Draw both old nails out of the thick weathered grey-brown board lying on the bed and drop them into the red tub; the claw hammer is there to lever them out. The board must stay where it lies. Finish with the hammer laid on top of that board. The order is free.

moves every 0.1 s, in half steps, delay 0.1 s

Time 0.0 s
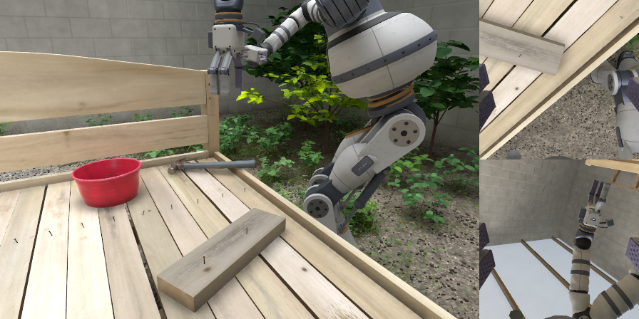C519 R501504548459507409589524462120e575459621 L492521441500600500532500595120e521418483

hold
L498502499
L494510500496504499500
L488526504493512497500e483512500
L479544511491520496500e475518499
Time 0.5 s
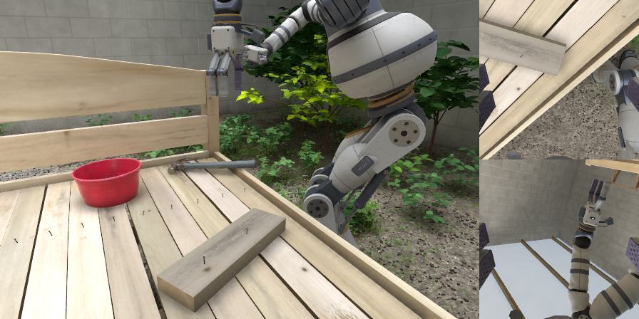C519 R501504548459507409589524462120e575459621 L491523441501600497536502593120e519419483

L471562521489528496500e465528497
L463580535489534496500e458538499
L459598557490538498500e451548499
L460614583497542503500e448556497
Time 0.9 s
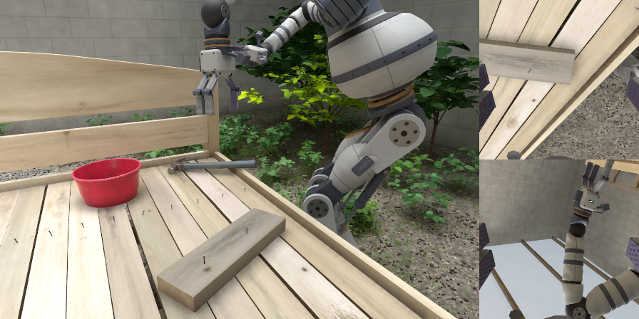C519 R501504549459507409589524462120e575459621 L484540449503599489556508582120e510428483

L465624615503542508500e446564495
L474626646512538513500e447570488
L485622676521532519500
L494606697528522523500
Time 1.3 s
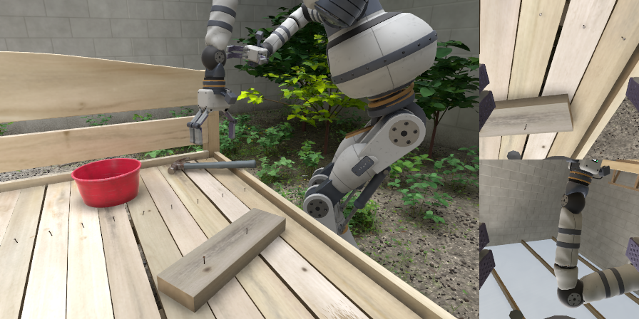C519 R501504549459507409589524462120e575459621 L479566477494600495576508564120e500444485

L499580707533508525500
L496552704538492525500e452590458
L487526686538478523500e455594451
L475504651535466522500e463592450
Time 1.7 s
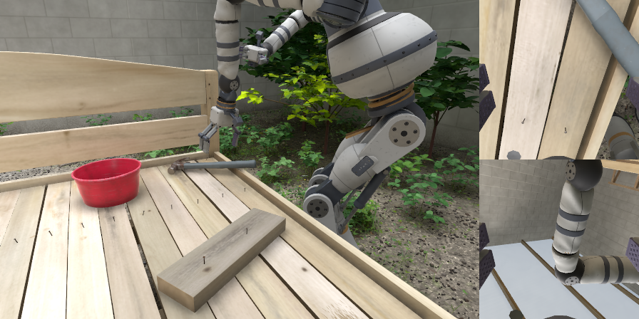C519 R501504549459507409589524462120e575459621 L479579518478596516573505568120e493461482

L465492615527458519500e475588454
L455486579522452515500e483586461
L450488543515450510500e491576467
L450492513511452506500e496564471
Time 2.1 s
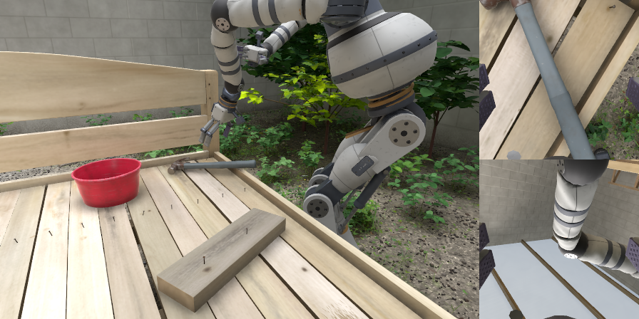C519 R501504549459507409589524462120e575459621 L471577536463591519547501588120e490478476

L456496492505456504500e498552476
L466500483502464501500e501544481
L475502482500472500500e501532485
L483502487500482500500e501518492
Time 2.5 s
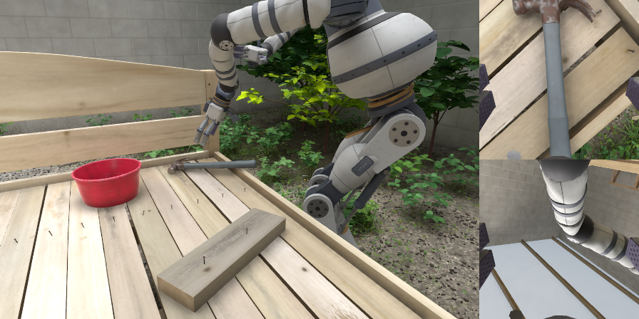C519 R501504548459507409589524462120e575459621 L464576533459591509522500598120e490487472

Le501510496
hold
hold
hold
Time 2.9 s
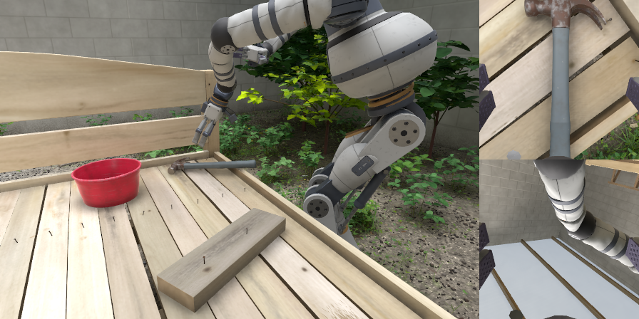C519 R501504548459507409589524462120e575459621 L463577533458591508518500598120e490488471

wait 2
L501500498
R500512500e499512502 L503512499498500499500e498496510
R500530500499500497500e499530504 L505532498e494500521
R500544500e500546506 L504546500e493510525
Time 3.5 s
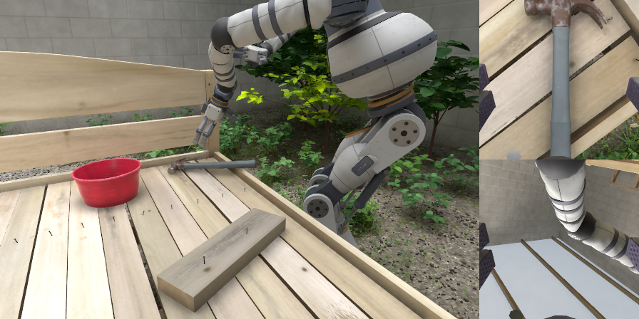C519 R501506548459507409589524462120e574462621 L464579532459591508519500598120e490488473

R500544500500500500500e500548504 L500544500e493514523
R501538498e502544505 L496536500e494510521
R500526500501500503500e503532503 L497524501e497502518
R500508500 L495506502e501490513
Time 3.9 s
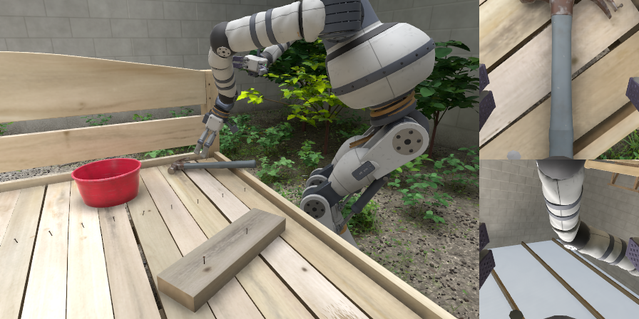C519 R501515548459507409590523462120e575471622 L464588532459591508519500598120e489491478

Le503490508
R500500500 L498498499500500500500
L501502498
hold
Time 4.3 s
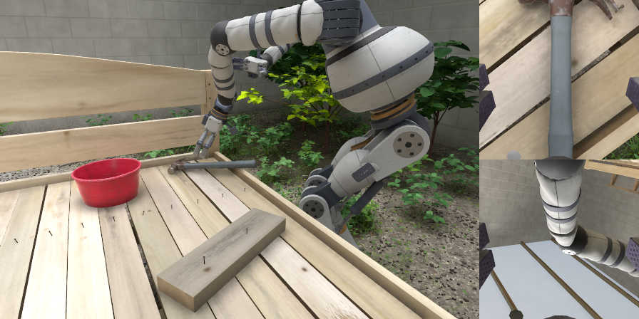C519 R501515548459507409589524462120e575471622 L463588532458591508519500598120e489490479

L500502500500500500460
L495512502500500500460
L486532503500500500460
L481546504
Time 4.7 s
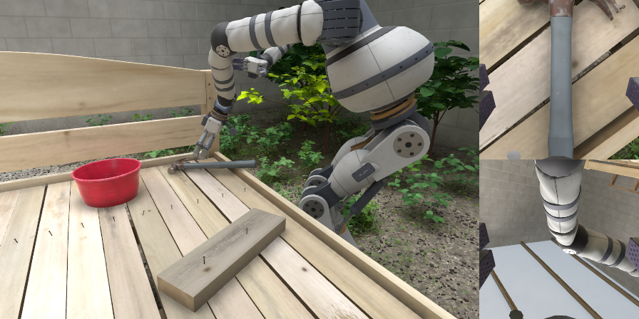C519 R501515548459507409589524462120e575471622 L462591533459591507518500598118e490492479

L479550505500500500460
L479546505500500500460
L483540504
L486534503
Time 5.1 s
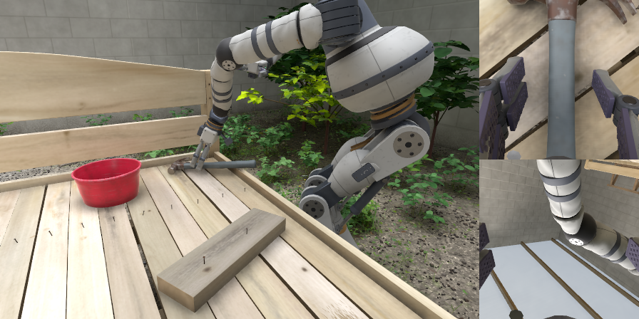C519 R501515548459507409589524462120e575471622 L458601534459591507518501598060e494502482

L489528502
L493518502500500500500
hold
hold
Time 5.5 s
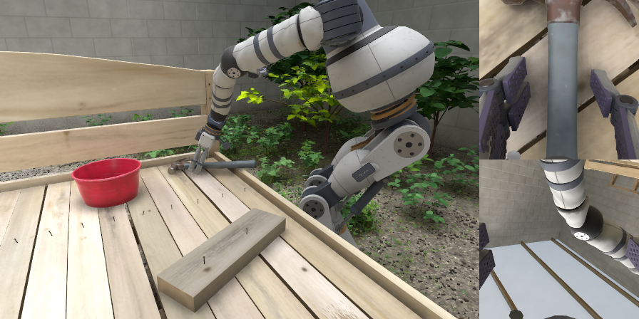C519 R502515548459507409589524462120e575471622 L456603534459591505518502598061e496506483

hold
hold
L497510501504502500460
L497510501504502500460
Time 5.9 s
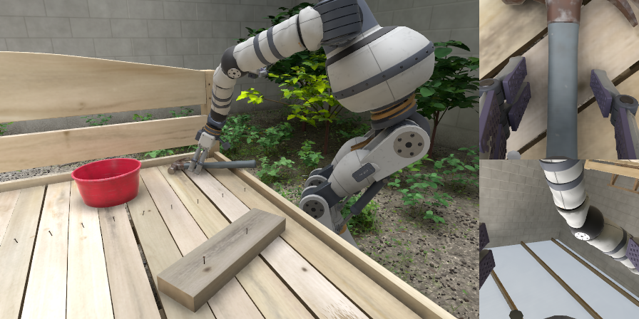C519 R502515548459507409589524462120e575471622 L456603534459591505518502598061e496506483

L497510503504500501460
L497510503
L497514507508502501460
L498514506509502499473
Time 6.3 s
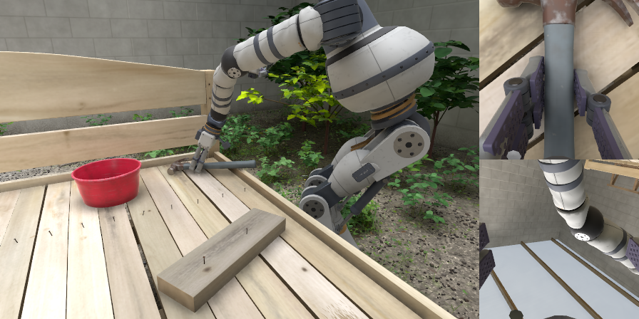C519 R502515548459507409589524462120e575471622 L456603533459591504518503598026e496505483

hold
hold
hold
hold
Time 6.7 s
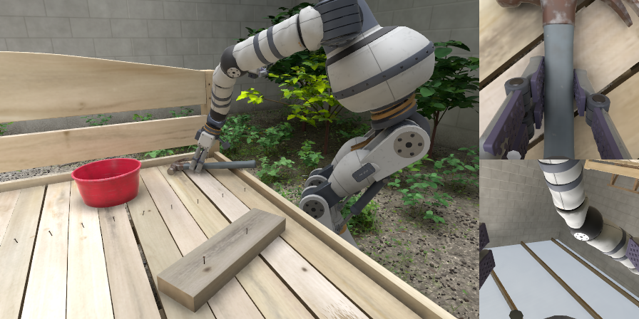C519 R502515548459507409589524462120e575471622 L456603533459591505518503598026e495505483

hold
L501488503
L503460497
L502422488
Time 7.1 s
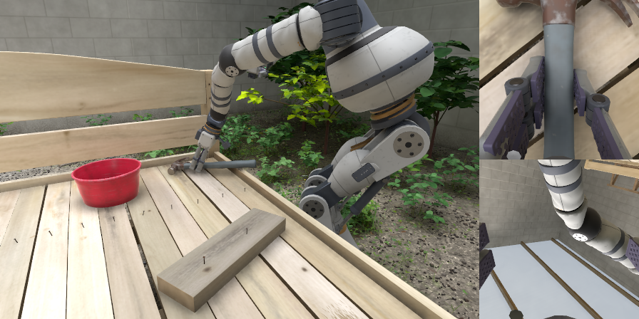C519 R501515548459507409589524462120e575471622 L457600533460591507519500598026e493501481

L506398479
L506398462493498495500
L507416441487494489500
L508444417480492484500
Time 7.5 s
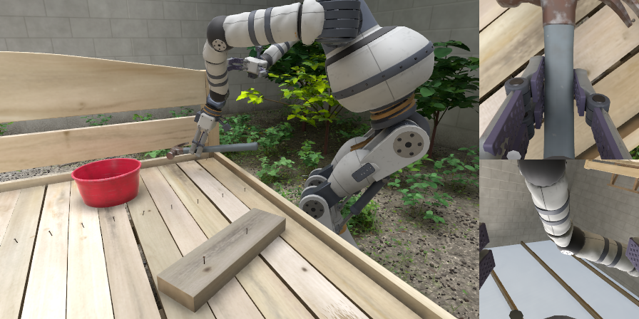C519 R501515548459507409589524462120e575471622 L458581525463593504517503598026e486483473

L508466400477490483500
L507480391474488479500
L507482391474488479500
L510482390472488479500
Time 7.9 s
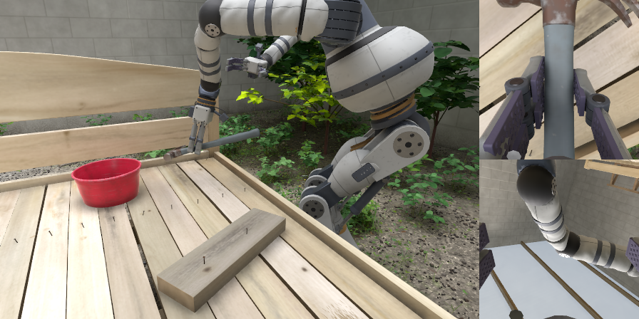C519 R501515548459507409589524462120e575471622 L460577504479597485512518598026e483477462

L510482390472490479500
L510482390472490479500
L508480388472490479500
L509480392474488479500
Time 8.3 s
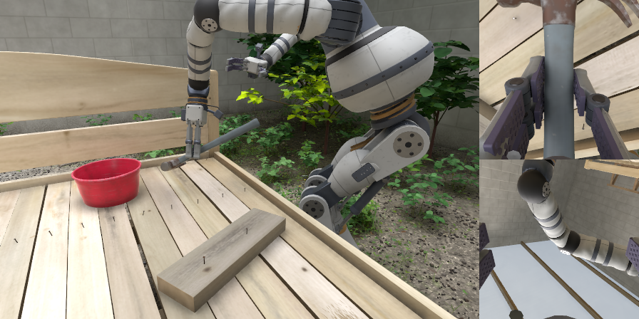C519 R501515548459507409589524462120e575471622 L462574481497594466510534593026e482475452

L509480392474488479500
L510480390472490479500
L510480390472490479500
L509480392472490479500
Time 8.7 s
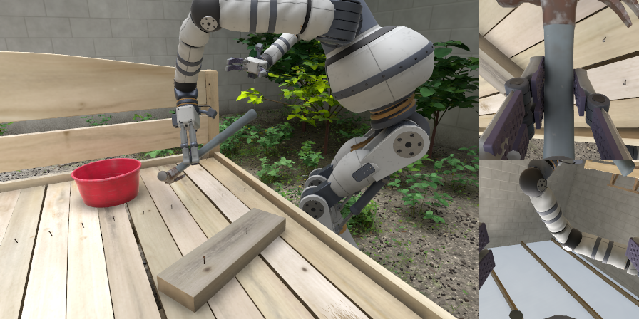C519 R501515548459507409589524462120e575471622 L463570458515585450509549587026e482476444

L510480390472490479500
L510480390470490478500
L510480390470490478500
L510480390471492480500
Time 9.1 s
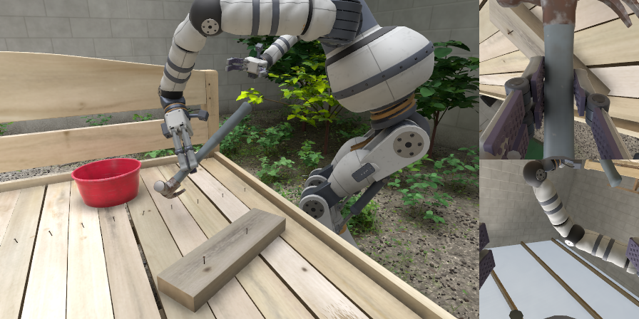C519 R501515548459507409589524462120e575471622 L465567436533570437513563577026e482480439

L510480390471492480500
L510480390470490478500
L509480392470490478500
L509478392472492479500
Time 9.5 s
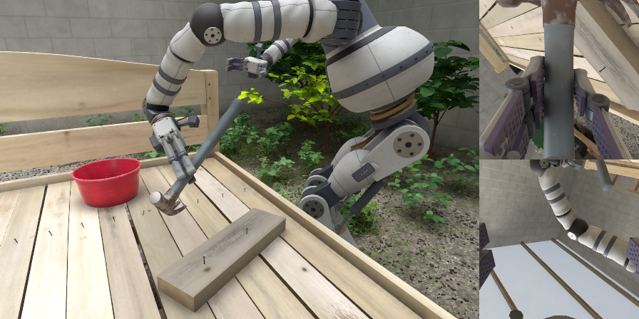C519 R501515548459507409589524462120e575471622 L467564413548551428518574565026e483486435

L511480393472494479500
L516492395473494481500
L524508402478496485500
L530524420486498492500
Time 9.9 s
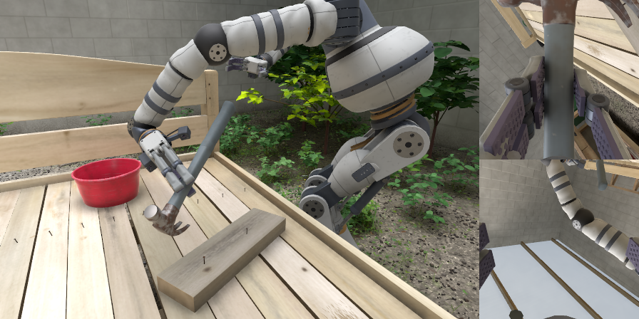C519 R501515548459507409589524462120e575471622 L470563391558531425526580553026e485497431

L532536437493500497500
L529536457
L525530469
L515514482
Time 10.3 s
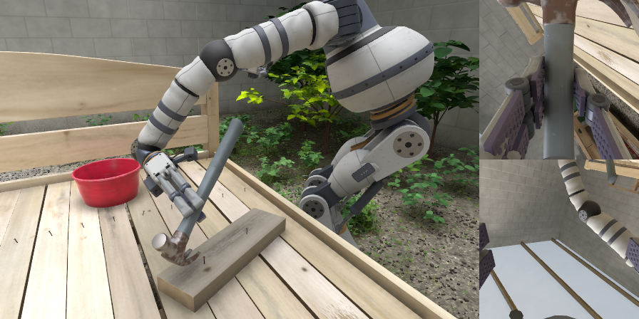C519 R501515548459507409589524462120e575471622 L476571381558529424527581551026e488504428

hold
hold
L499498502
L500498500496500500500
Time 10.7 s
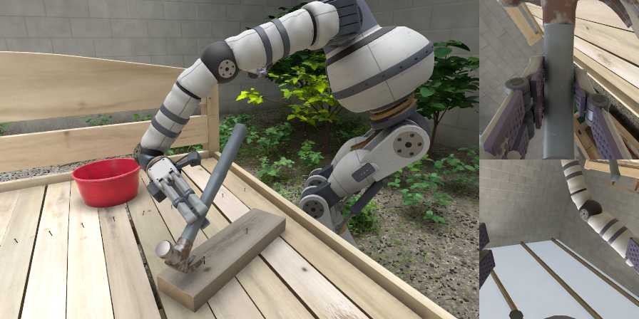C519 R501515548459507409589524462120e575471622 L477571380558529424527581551026e488504427

hold
hold
L499506497503500499500
L501514496506500496500
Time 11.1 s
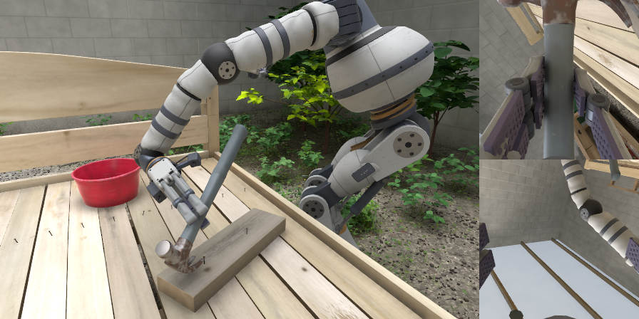C519 R501515548459507409589524462120e575471622 L477572380558528424527581551026e488505427

L504518501506500496500
L507516509506502496500
L510510519
L513502526503500499500
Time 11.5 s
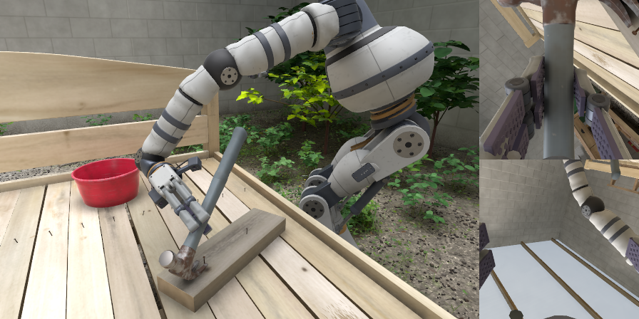C519 R501515548459507409589524462120e575471622 L479576381558530425530578555026e489507428

L517498530
L518496530
L515496527
L512496524
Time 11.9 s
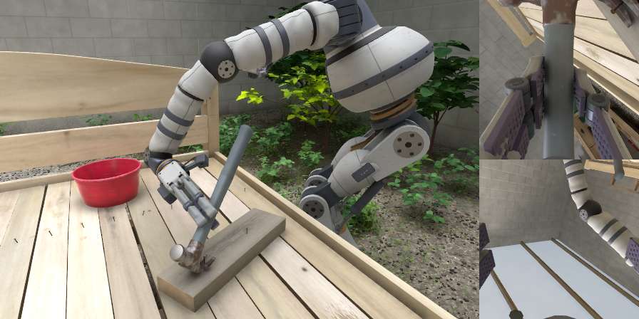C519 R501515548459507409589524462120e575471622 L482576387558531425530577556026e487503428

L510498519
L507498515
L505498510
hold
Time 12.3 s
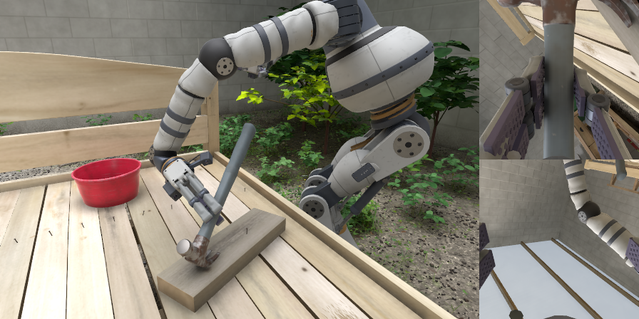C519 R501515548459507409589524462120e575471622 L484576391559531425530577556026e487502428

hold
L500496500
hold
hold
L503500508490498503500
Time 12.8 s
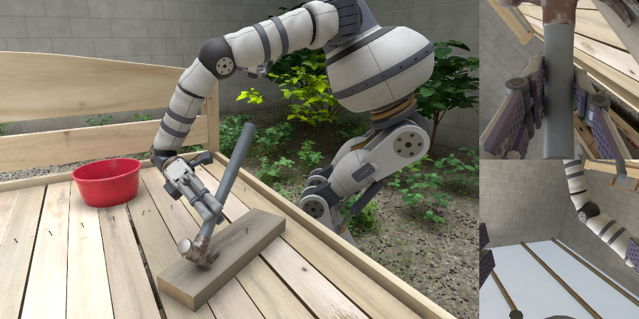C519 R501515548459507409589524462120e575471622 L484576391559531425530577556026e487502428

L508502514482500508500
L509506516477500510500
L509506516476500512500
L509506516478500513500
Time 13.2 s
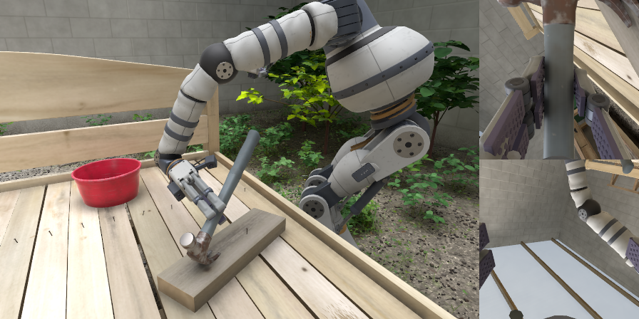C519 R501515548459507409589524462120e575471622 L485577394557524422524587544026e487506433

L508504514479500511500
L507504511482500508500
L503504508486500508500
L503502503
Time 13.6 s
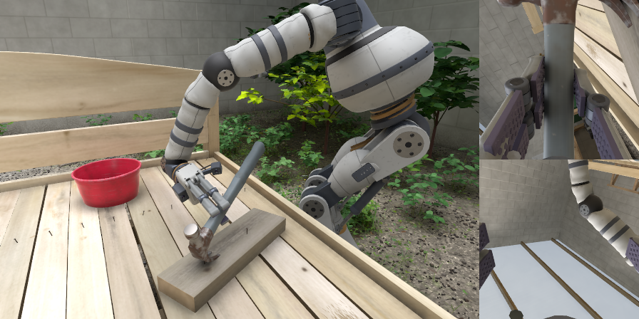C519 R501515548459507409589524462120e575471622 L486578396555517418518593532026e488510437

hold
hold
L503502503494498504500
L504504506490498505500
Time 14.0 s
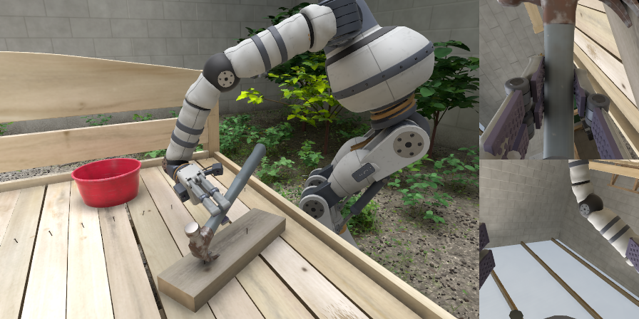C519 R501515548459507409589524462120e575471622 L487578396555517418517594531026e488510437

L504504506492500505500
L503504503
L503504503494500504500
hold
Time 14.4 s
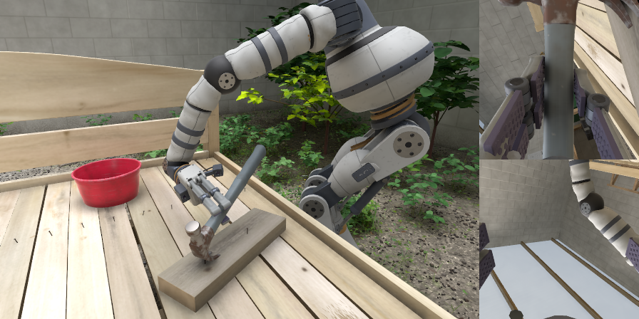C519 R501515548459507409589524462120e575471622 L487579397555516418517594529026e488511438

hold
hold
L502504501497500503540
L500502500500500500500
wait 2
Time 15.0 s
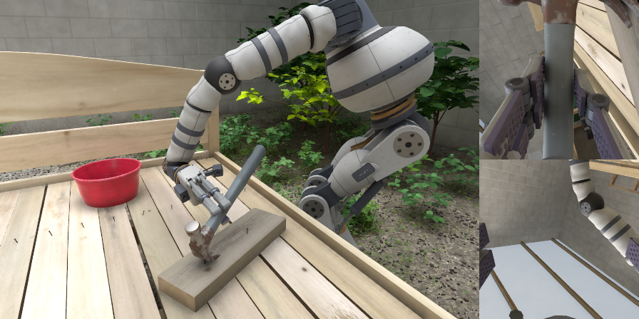C519 R501515548459507409589524462120e575471622 L487579397556516418517594530026e489511438

hold
hold
hold
hold
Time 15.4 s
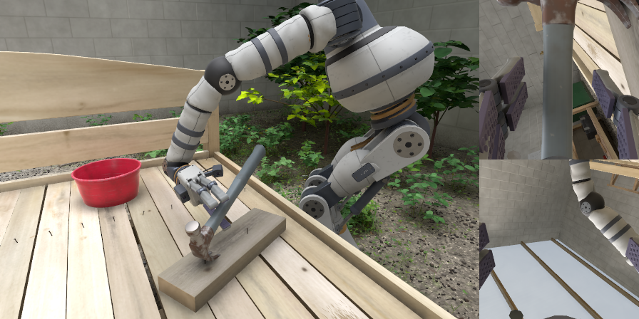C519 R501515548459507409589524462120e575471622 L487579397555516418516594529066e489512438

hold
L508492512507490509500e486466491
L516486525514480520500
L520484533516476525500
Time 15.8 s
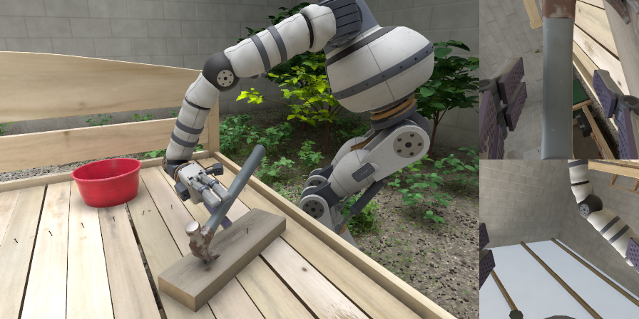C519 R501515548459507409589524462120e575471622 L488577399559523423508594534066e486505435

L520486533516476525500
L518486532516474525500
L517486534518474526500
L517486534519476524500
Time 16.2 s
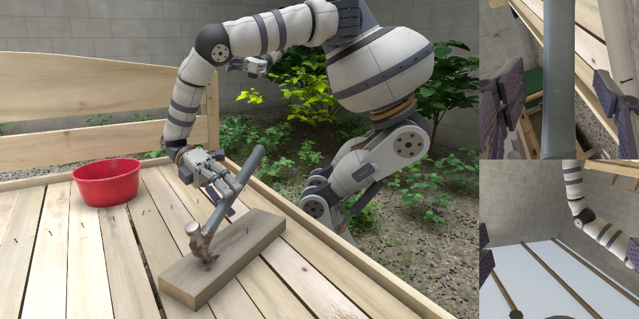C519 R501515548459507409589524462120e575471622 L492575406565543437485588544066e485492426

L517486534519476524500
L518486532519476522500
L518486532521476523500
L517486534521476523500
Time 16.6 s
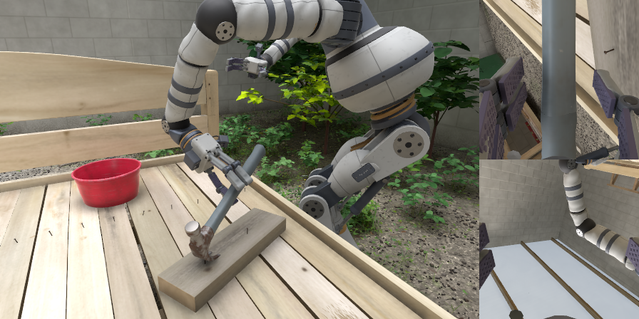C519 R501515548459507409589524462120e575471622 L496572413564562455463577552066e489481414

L517488534521478523500
L518488532521478523500
L518486532523478524500
L518486532524480522500
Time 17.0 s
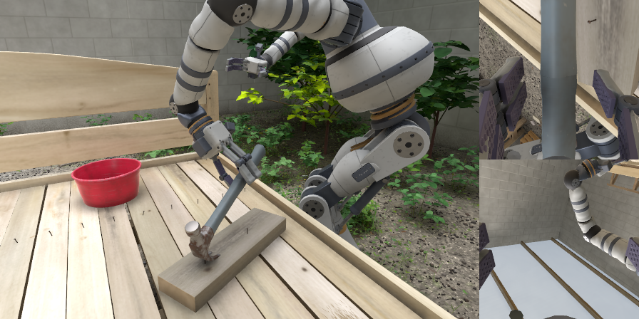C519 R501515548459507409589524462120e575471622 L500569419557578475442560555066e499474401

L518486532524480522500
L517488534524480522500
L517488534524482522500
L517488534525484520500
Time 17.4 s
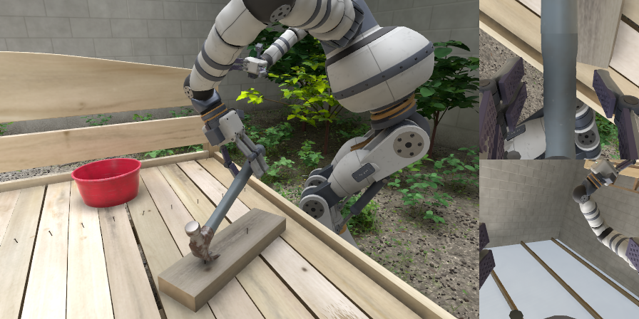C519 R501515548460507409589524462120e575471622 L503566426544590497426539555066e515477386

L517488534525484520500e606582446
L517490534526484523500e609584460
L518490530526484523500e605568476
L519488529524486522500e597550486
